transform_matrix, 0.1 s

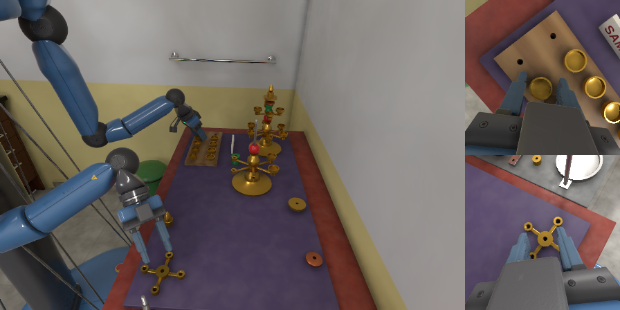R 349 -283 84, 27 -61 -74, -91 -40 0, 44. L 517 344 48, 42 21 -88, 45 -89 0, 48. Base. Camera 430 -691 596, 19 82 -54, 98 -21 2
right matrix: 0.300 -0.914 0.271 0.349 -0.680 -0.405 -0.611 -0.283 0.669 -0.001 -0.744 0.084; gripper: 0.044
left matrix: 0.787 0.455 0.417 0.517 0.401 -0.891 0.215 0.344 0.469 -0.002 -0.883 0.048; gripper: 0.048
base: 0.000 0.000 0.000

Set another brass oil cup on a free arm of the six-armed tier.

right matrix: 0.300 -0.914 0.271 0.349 -0.680 -0.405 -0.611 -0.284 0.669 -0.001 -0.744 0.084
left matrix: 0.786 0.454 0.420 0.517 0.404 -0.891 0.208 0.344 0.468 0.006 -0.883 0.046; gripper: 0.008
